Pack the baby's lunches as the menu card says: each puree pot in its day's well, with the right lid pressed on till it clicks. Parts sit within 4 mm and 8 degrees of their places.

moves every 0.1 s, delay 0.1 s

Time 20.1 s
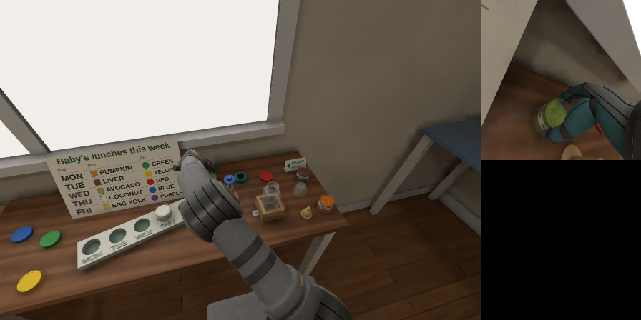C543 R469664397500600499537500593054t513506605i520573605m506573605e488582306

Rt500503500i500495500m500495500
Rt500503500i500495500m500495500
Rt500499500i501500500m500499500
Rt500508499i500497500m500497499
Rt501516498i499494499m500494498
Rt501521497i499491499m499491498
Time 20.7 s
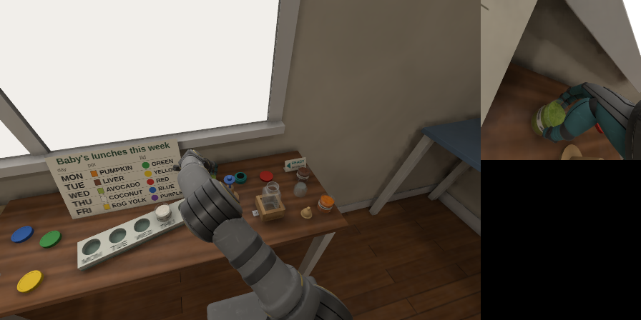C543 R469664397500600499537500593046t513509605i520567605m506568605e488582306

Ri499491499
Rt501521496i499488498m500488497
hold
hold
R497487495
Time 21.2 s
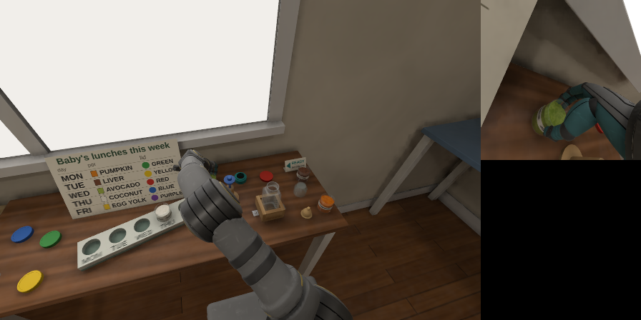C543 R469664397500600499537500593044t513510604i520567605m505567605e488582306

R491475488501500501500
R482463478
R474458469
R467458464
R462461462
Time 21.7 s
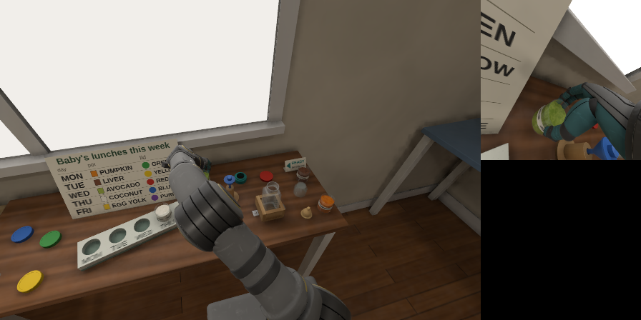C543 R462652389499600501537500593044t513510604i520566605m506567605e488576299

R457467461
R453472462
R451478462
R449484462
R448492460
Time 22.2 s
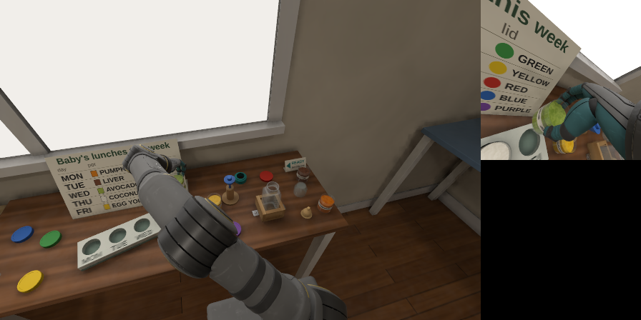C543 R442639372499600501537500593044t513510604i520566605m506567605e486572289

R448500459
R451510458
R455518459
R463529464
R472536471
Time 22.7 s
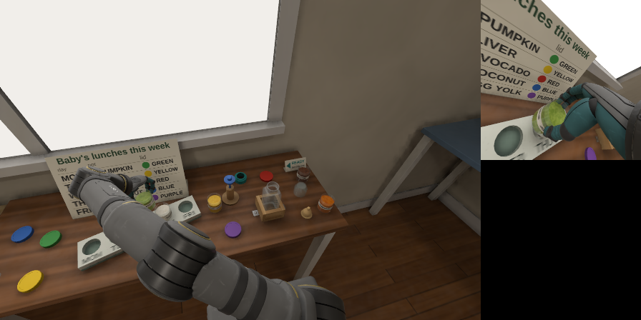C543 R421641354500600501537500593044t513510604i520566605m506567605e478580284

R484535482
R492527490
R498515497
R501507500
hold
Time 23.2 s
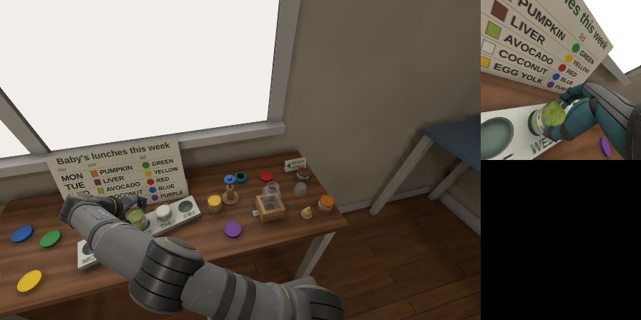C543 R415654347500600500537500593044t513510604i520566605m506567605e473588282

hold
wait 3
R501500501
R501502501
R501504502
R501505501
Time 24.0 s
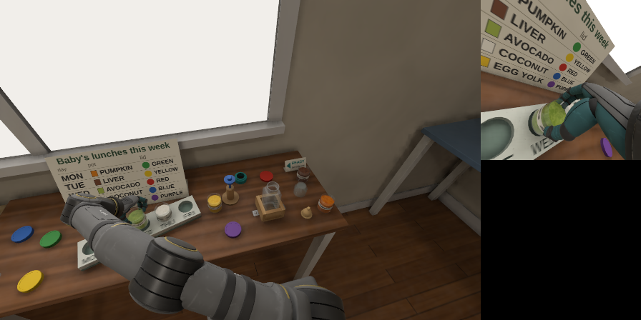C543 R415654347499600500537500593044t513510604i520566605m506567605e473589282

R501505501
R501505500
R501505500
R501505500
R500506501
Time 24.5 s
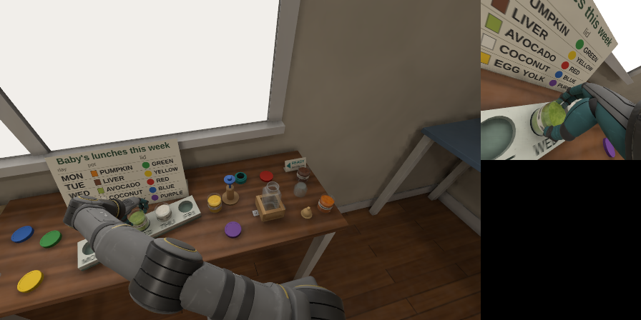C543 R415657348499600500537500593044t513510604i520566605m506567605e473590282

R500506501
R501505501
R501505500
R501505500
R501505500
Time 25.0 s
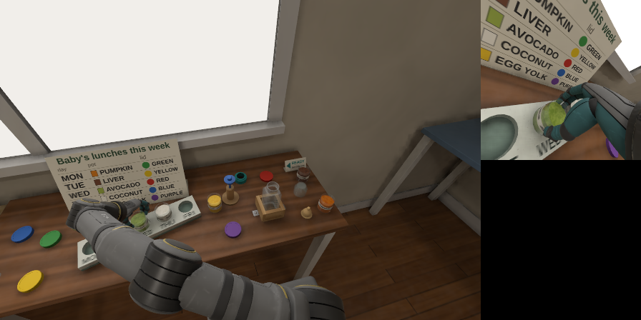C543 R415660348499600500537500593044t513510604i520566605m506567605e472591282

R501504500
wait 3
R501500501t501511499i499494499m500494499
Rt500499500i500499500m500499500
Ri500501500m500501500
Rt500499500i500502500m500502500
Rt500499500i500502500m500502500
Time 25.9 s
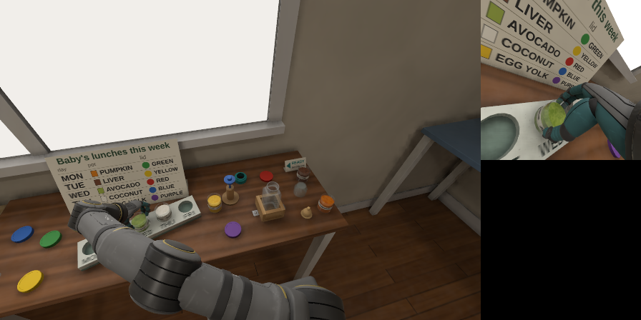C543 R415661348499600500537500593047t513508604i520567605m506568605e472592282

Rt500498500i500503500m500503500
Rt500497500i500504500m500504500
Rt500498500
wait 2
R501494501500502500500t500497500i500504500m500504500
R502485501499505499500
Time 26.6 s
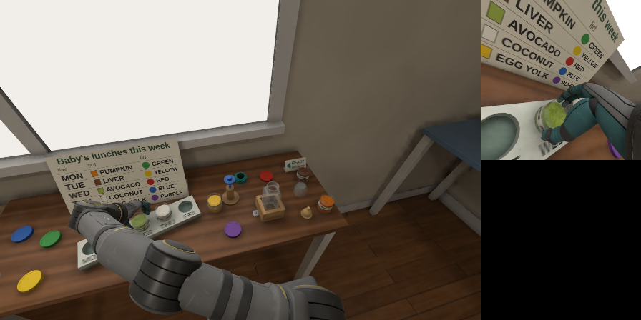C543 R415661348499600500537500593055t513505604i520573605m506573605e472592282

R504478503499510499500
R506477506499515500500
R509479508500519500500
R511482511500521500500
R515484512500521500500
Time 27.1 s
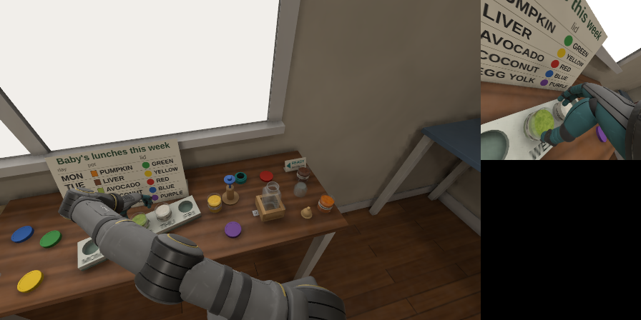C544 R417652345500600500555500583061t513503604i520576605m506576605e472592281

R519485516500521500500
R525484520500521500500
R532483525500522499500
R540483528500522499500
R546485529500522500500
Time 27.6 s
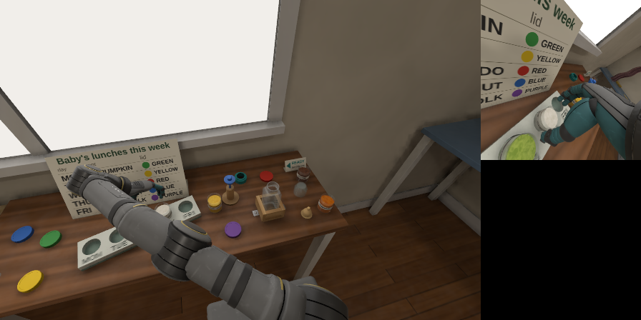C543 R427646358500600500579500562061t513502604i520576605m506576605e474600296

R551490526500521500500
R553495522500521500500
R554501516499521500500
R553506511500521500500
R552511507500522500500
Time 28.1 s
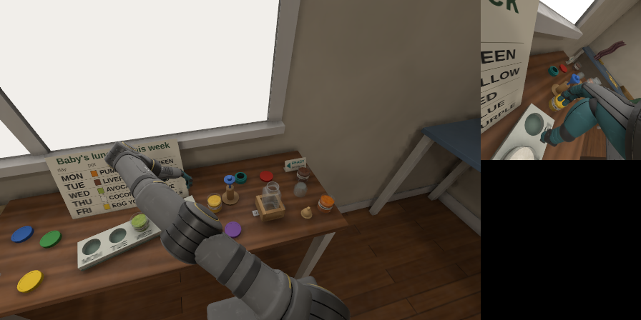C543 R448643368500600500594501534061t513502604i520576605m506576605e479592300

R550514504500521499500
R549517503500521499500
R546519501500520499500
R539520500500517500500
R528519500500513500500
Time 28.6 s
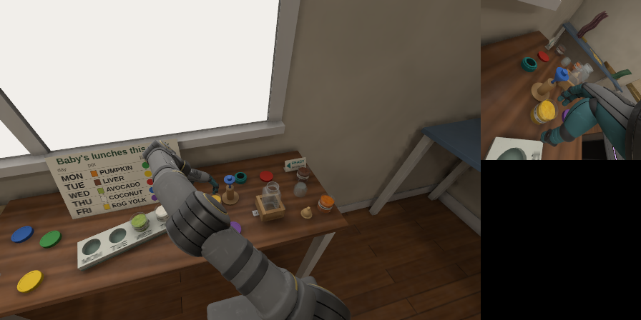C543 R469650369500600500600500502061t513502604i520576605m506576605e482585301

R517514500
R509508500
R504503500500501500500
hold
hold
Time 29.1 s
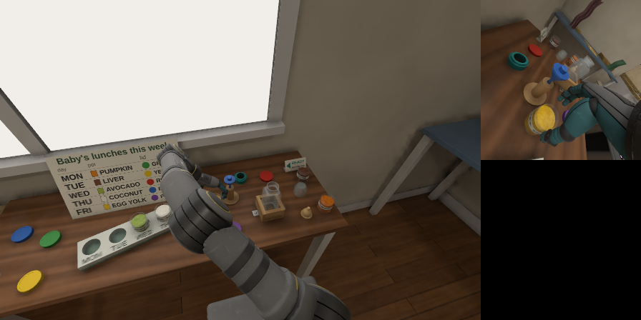C543 R475655369500600500600500493061t513502604i520576605m506576605e483585302

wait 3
R501509501
R501518501499500500500t500502500i500498500m500498500
R501523501t500506500i499496500m500497500
R501520501t500502500i500498500m500498500
R501513501
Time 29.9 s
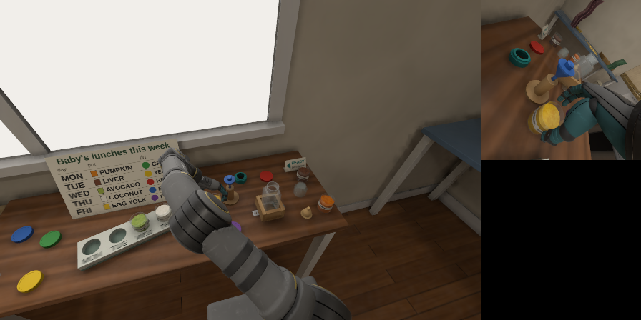C543 R475660370500600499600500493057t513504604i520574605m506575605e483587303

hold
hold
Rt500503500i500496500m500497500
Rt500505500i500494500m500495500
Rt500505500i500494500m500495500
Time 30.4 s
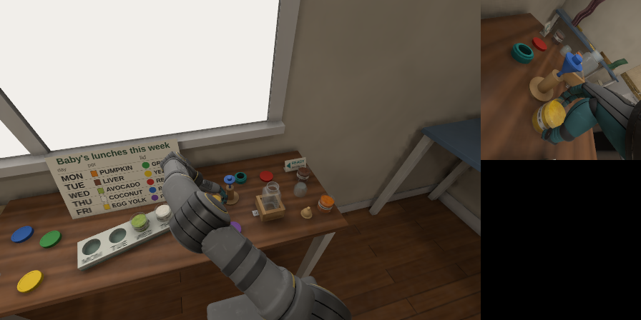C543 R475664370500600499600500493053t513506604i520572605m506573605e482589304

Rt500505500i500494500m500495500
Rt500499500i499500500m500495500
Ri500501500m500498500
Rt500508500i499496500m500498500
Rt501518498i499492500m500495499
Rt501523496i499489499m500492498
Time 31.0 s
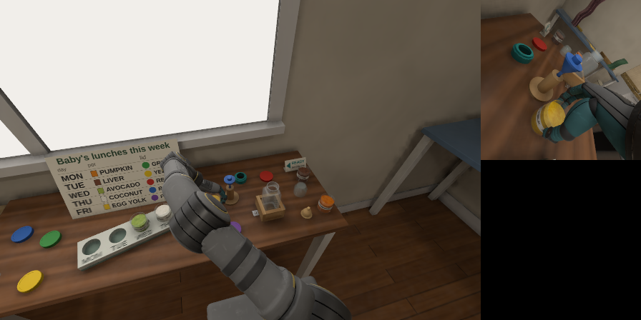C543 R475664370500600499600500493046t513509605i520568605m506568605e482589304

Rm500491498
R501500500t501521496i499488498m500489497
Ri499487498
hold
hold
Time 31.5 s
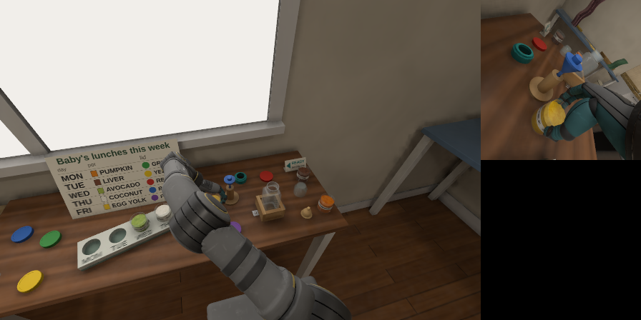C543 R475664370500600499600500493044t513510604i520567605m506567605e482589304

R498492499501496500500
R496485498501491500500
R493480497501485500500e498484482
R492480497500481500500
R490482496500479500500
R490483496500478500500
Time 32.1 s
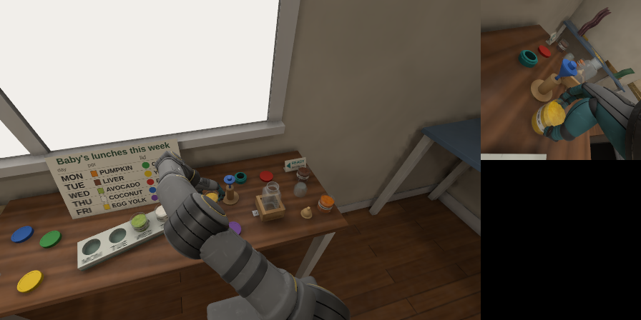C543 R473658369500600500600500508044t512510604i520567605m506567605e482584299

R489485496500478500500
R487485496500478500500
R485486496500478500500
R483486495500478500500
R477487495500478500500t502522496i499488498m499490498
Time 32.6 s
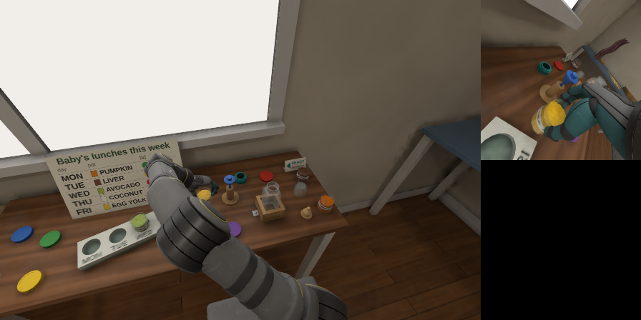C543 R467652367500600500591500541044t512510604i520567605m506567605e483577291

R471488496500478500500
R469494498500478500500
R470500500500478500500
R474506501500479500500
R479510502500480500500
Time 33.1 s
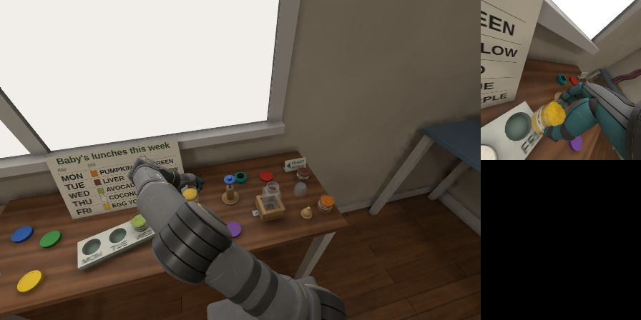C543 R455648365500600500573500569044t512510604i520567605m505567605e484574287

R485513501500484501500
R491515501500489501500
R496511501
hold
hold
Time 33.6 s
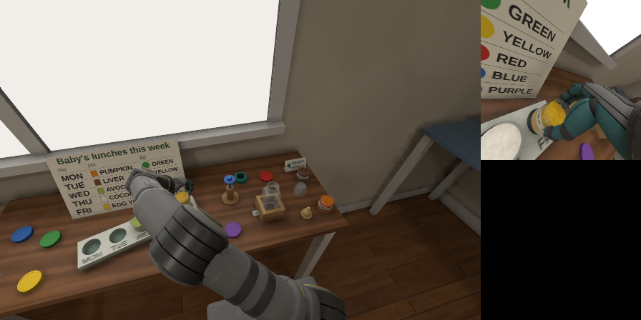C543 R449654366500600500556500583044t512510604i520567605m505567605e483576287

hold
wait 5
R501500501
R502501503
R502502504
R502503503
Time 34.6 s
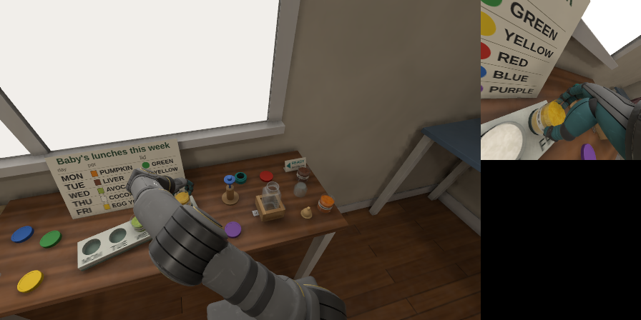C543 R449655366500600500556500583044t512510604i520567605m505567605e482576287

R501505501500499500500
R501506500
R501506500
R501506500
R501506500
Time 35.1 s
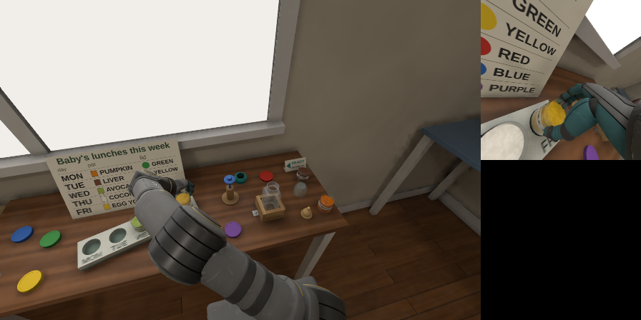C543 R449657367500600500555500583044t512510604i520567605m505567605e482577288

R501506500
R501505501
R501505501
R501505501
R501506500
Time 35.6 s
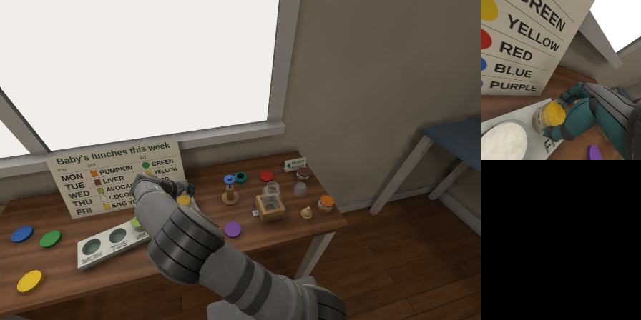C543 R449660367500600500555500583044t512510604i520567605m505567605e481578288

R501505500
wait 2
Rt502517498i499491499m500493499
Rt501506500i500497500m500497500
Rt500499500i500501500m500501500
Rt500499500i500501500m500501500
Rt500499500i500502500m500502500
Rt500498500i500502500m500502500
Rt500496500i500504500m500505500
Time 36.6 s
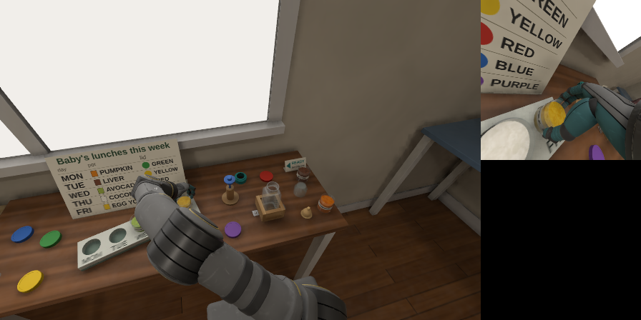C543 R449661367500600500555500583050t512508605i520570605m505570605e480579288

Rt500497500m500504500
Rm500502500
hold
R501498501t500498500i500503500m500503500
R503487503500498500500t500497500i500504500
R507474506499495500500i500503500m500503500
R515463512499488500500
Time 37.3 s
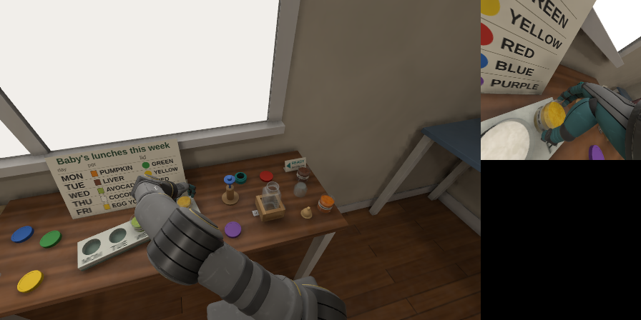C543 R449660367500600500555500584059t512504605i520575605m505575605e481578288

R522459519500483500500
R531460525500479500500
R537463529500478500500
R544468531500479500500
R549473532500481500500
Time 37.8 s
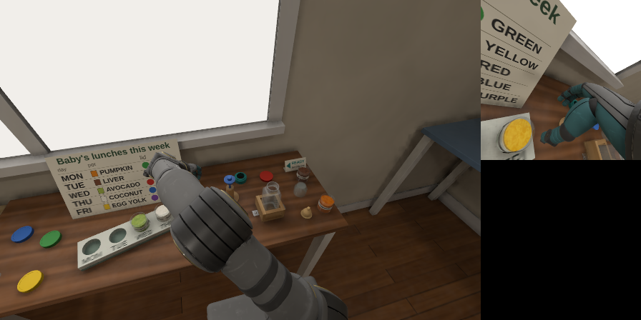C543 R459644375500600500533500594062t512502605i520577605m505576605e493566289

R553479532500483500500
R555483532500485500500
R557488532500488500500
R559491531500490500500
R560495529500491500500
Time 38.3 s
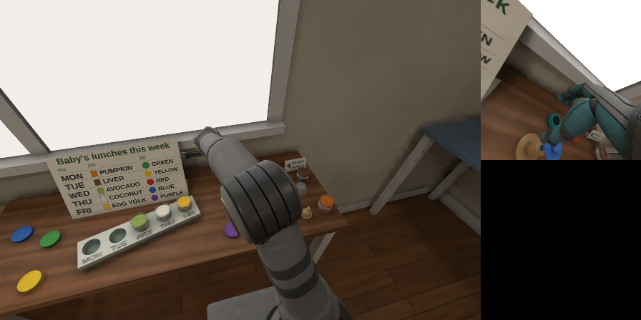C543 R481635389500600500508500600062t512502605i520577605m505576605e508559295

R561497527500491500500
R561500525500491500500
R562502524501491500500
R562505522500491500500
R563507520500491500500
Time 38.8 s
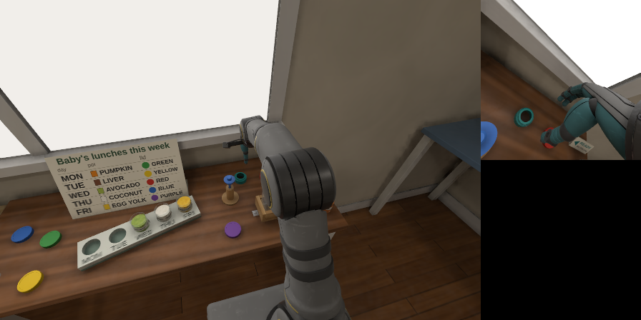C543 R507634401501600500494500600062t512502605i520577605m505576605e521559302

R563509517500490501500
R564512513500488501500
R564515509501487500500
R564518506501485500500
R562521502501484500500
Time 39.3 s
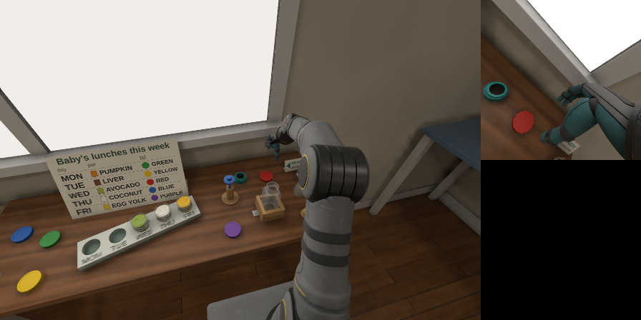C543 R534639408500600499478501598062t512502605i520577605m505576605e538564310

R561524498500482500500
R557527495500482500500
R551529494500483500500
R537527494500487500500
R523522496500491500500
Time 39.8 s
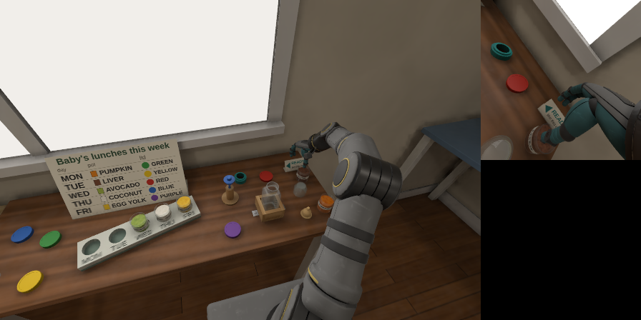C543 R560649407500600500454500589062t512502605i520577605m505576605e556574315

R511513497
R505507499500498500500
hold
hold
hold
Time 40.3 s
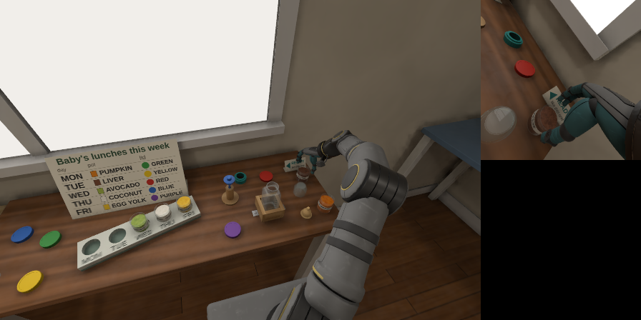C543 R566656406500600500447500585062t512502605i520577605m505576605e561580316

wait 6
R499500500
hold
hold
hold
R499509502
R499518503t500502500i500498500m500498500
R500523503t500505500i500497500
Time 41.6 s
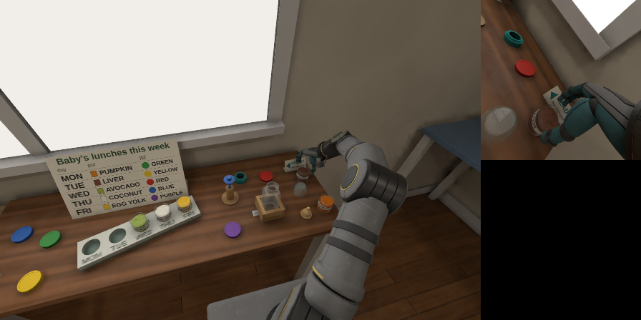C543 R566657406500600500447500585062t512502605i520576605m505576605e561580316

R500520502501500500500t500502500i500498500
R500512501t500506500i500497500m500497500
R500506500t500499500i499500500m500499500
Ri500501500
Rt500502500i500497500m500497500
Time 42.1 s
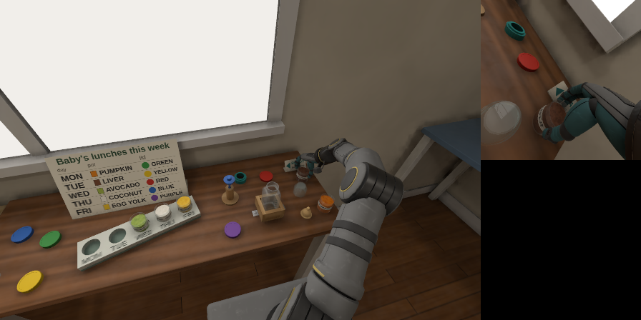C543 R566664407500600500447500585054t512506605i520573605m505573605e563584318

Rt500504500i500495500m500495500
Ri500495500m500495500
Rt500504500i500495500m500495500
Rt500504500i500495500m500499500
Rt500499500i500498500
Rt501507500i500497500m500496499
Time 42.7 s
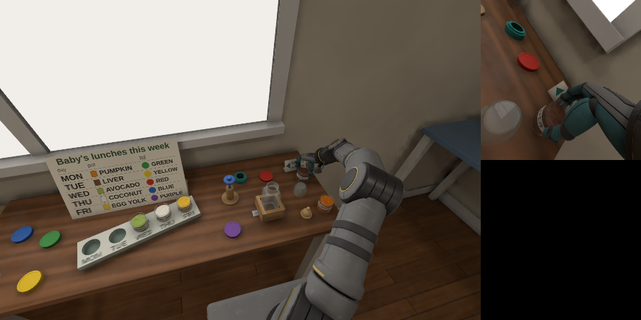C543 R566664407500600500447500585047t513509605i520568605m505569605e563584318

Rt501516498i499494499m500492498
Rt502522497i499491499m500490498
Ri499491499
Rt501521496i499489499m500488498
Rt501521496
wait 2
R500490500
R499478500499500500500
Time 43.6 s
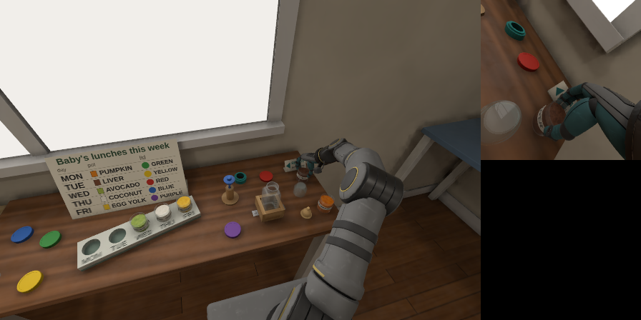C543 R566664407500600500447500585044t513511605i520567606m505568605e563584318

R497461499
R494449498499499500500
R489441497
R483438496500498500500
R475440495500498500500
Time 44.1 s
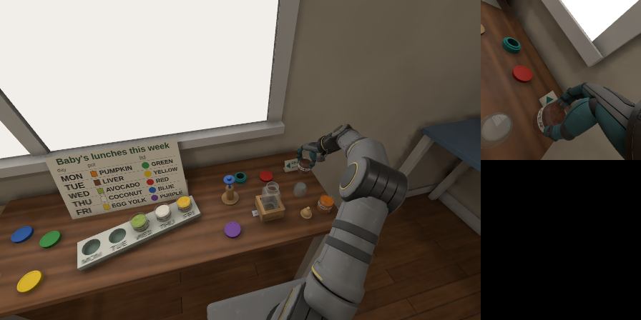C543 R564648406500600500446500584044t513510605i520567606m505567605e559577315

R468444493500497500500
R459451490500496500500
R452459488500495500500
R445468486500494500500
R441476485500494500500
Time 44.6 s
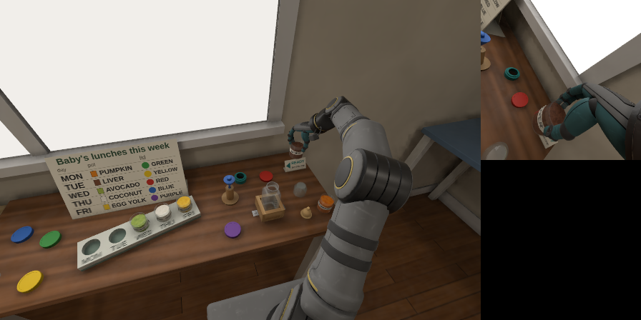C543 R549624403500600500443500582044t513510605i520567606m505567605e550565308

R438485484500493501500
R438492483499493501500
R437498483499493500500
R437502483499492500500
R437505483500492500500
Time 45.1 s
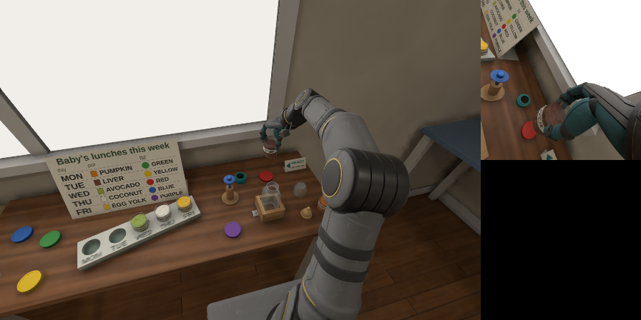C543 R523618396500600500435500576044t513510605i520567606m505567605e541558301

R438508483500491501500
R438510482500491500500
R438511482500490500500
R438512481500489500500
R439512481500489501500t500521496
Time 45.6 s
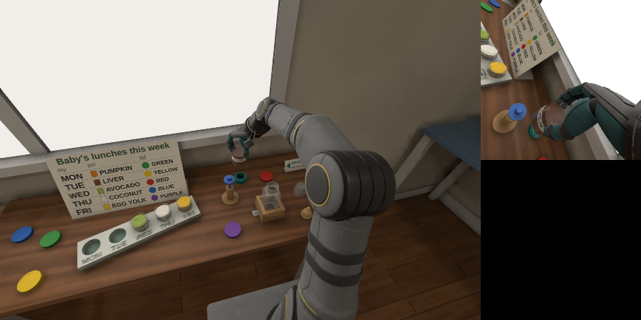C543 R495622388501600500425501566044t513510605i520567606m505567605e535557299

R439512480500487501500
R440511478500486500500
R440510476500484500500
R441509474500484500500
R442508472500483501500
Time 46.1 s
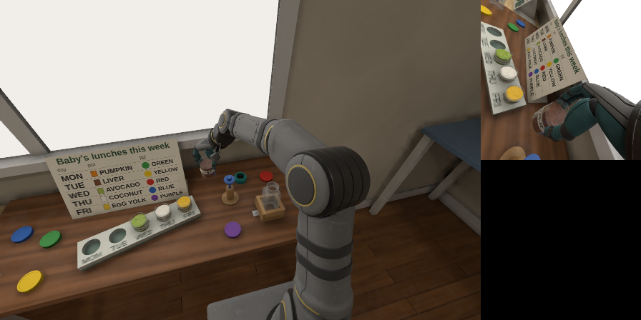C543 R469627379501600500414501550044t512510605i520567606m505567605e529558302

R443507470500483501500
R444506468500485501500
R445506466500487500500
R445506466500490500500
R445507465500491500500
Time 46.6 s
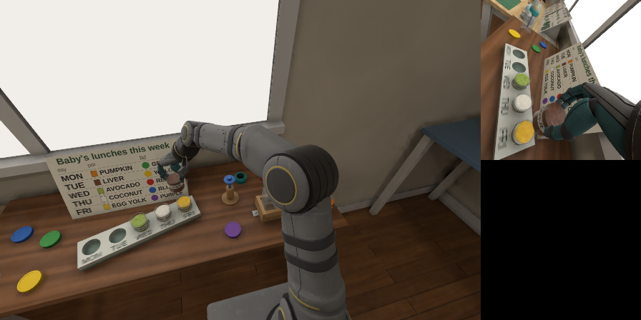C543 R444630365500600500404501529044t512510605i520567606m505568605e521562306

R445508466500493501500
R446510466500495501500
R447513466500497501500
R447516466500498501500
R449522468500498500500
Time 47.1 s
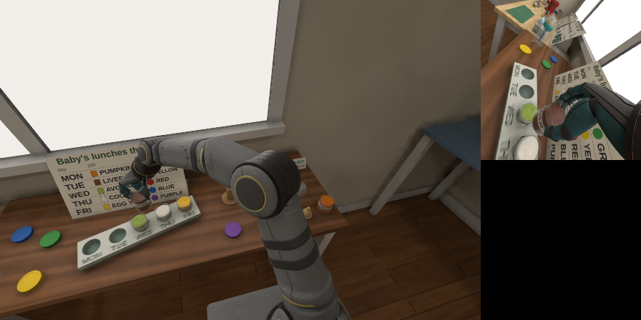C543 R419635350501600500402501519044t512510604i520566606m505568605e509566307

R452528470
R461535475
R471538481
R484532490
R493523496
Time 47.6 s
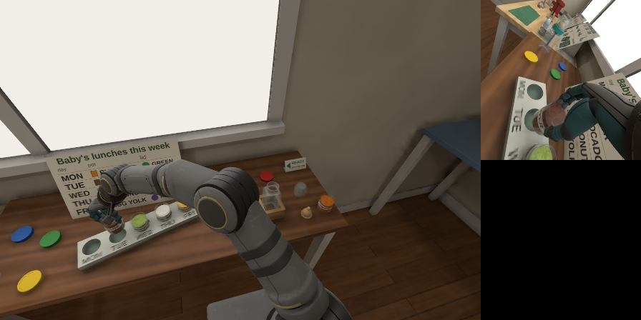C543 R400648338501600499401501517044t512510604i520566606m505568606e494576306

R499512499
R500505500
hold
R501499501500500501500t502522496
hold
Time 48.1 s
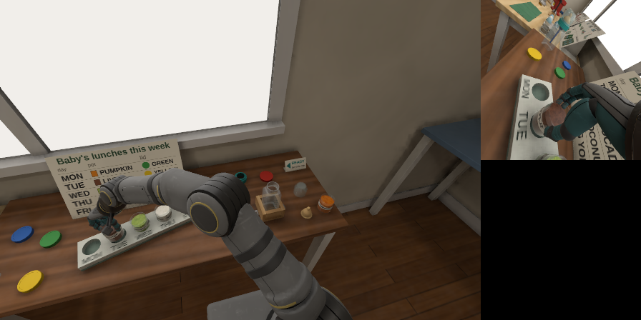C543 R398654336501600500401501517044t512510604i520566606m505568606e491579306

hold
R501499500
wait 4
R502499500
hold
hold
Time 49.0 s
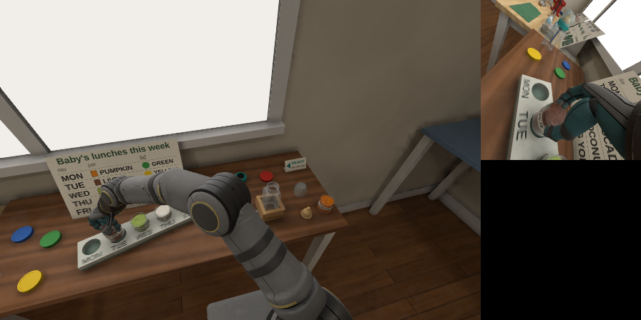C543 R398654336500600500401500517044t512510605i520567606m505568606e492579306

hold
R501499501
R501499502
R501500503
R501502503
R501504502
R500506501
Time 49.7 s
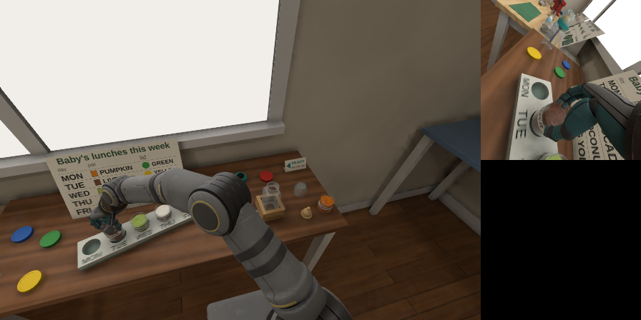C543 R398655337500600500401500517044t512510605i520567606m505568606e492579307

R500506501
R501506500
R501505500t503522496
R501505500
R501505501
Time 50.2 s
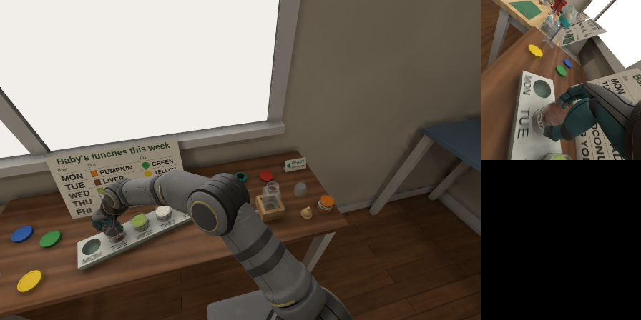C543 R398658337500600500401500517044t513510605i520567606m505567605e491580307

R501506500
R501506500
R501505500
R501505500
hold
